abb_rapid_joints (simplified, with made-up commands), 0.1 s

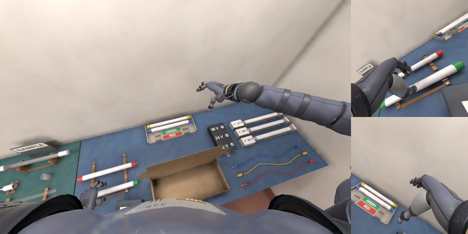R joints 71 58 -88 113 46 -34 53, 549 -140 1121, 13 29 -95, 89 39 24, 96, tips 15 -12 123, 21 106 124, 4 106 125, -13 107 122, -28 104 102. L joints 8 66 -110 104 -65 -81 155, 182 358 849, 37 -4 -93, -90 -26 -34, 35, tips 15 -22 124, 24 -72 125, 6 -72 125, -10 -40 66, -22 -39 59. Torso joints 893. Base. Head 0 56. Camera 121 0 1593, 57 0 -82, 0 -100 0
T_ROB_R: MoveAbsJ [71.3,57.7,-88.4,113.1,45.8,-34.1,52.7], v10, fine, tool0;
T_ROB_R: g_MoveTo 96.0;
T_ROB_R: Set_thumb [15.0,-12.1,123.1];
T_ROB_R: Set_index [21.1,105.7,124.2];
T_ROB_R: Set_middle [3.9,106.3,125.3];
T_ROB_R: Set_ring [-12.5,106.7,121.6];
T_ROB_R: Set_little [-28.2,104.4,102.2];
T_ROB_L: MoveAbsJ [8.3,66.5,-110.5,104.4,-64.5,-81.4,155.2], v10, fine, tool0;
T_ROB_L: g_MoveTo 35.0;
T_ROB_L: Set_thumb [15.2,-21.9,124.0];
T_ROB_L: Set_index [23.9,-72.0,125.5];
T_ROB_L: Set_middle [6.1,-72.0,125.1];
T_ROB_L: Set_ring [-9.8,-40.5,65.8];
T_ROB_L: Set_little [-21.7,-39.3,59.3];
Set_torso [893.0];
Set_base [0.0,0.0,0.0];
Set_head [0.0,55.6];

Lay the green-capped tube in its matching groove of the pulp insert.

T_ROB_R: MoveAbsJ [71.3,57.8,-88.4,113.3,45.7,-34.1,52.8], v10, fine, tool0;
T_ROB_R: Set_thumb [14.9,-12.0,123.1];
T_ROB_R: Set_ring [-12.6,106.7,121.6];
T_ROB_L: MoveAbsJ [8.4,66.3,-110.3,104.1,-64.3,-81.1,155.1], v30, fine, tool0;
T_ROB_L: g_MoveTo 35.6;
T_ROB_L: Set_thumb [15.3,-21.7,124.1];
T_ROB_L: Set_index [23.9,-72.1,125.5];
T_ROB_L: Set_middle [6.1,-72.0,125.0];
T_ROB_L: Set_ring [-9.8,-40.5,65.9];
T_ROB_L: Set_little [-21.5,-39.3,59.3];
Set_base [-0.1,0.0,0.0];
Set_head [0.1,55.5];
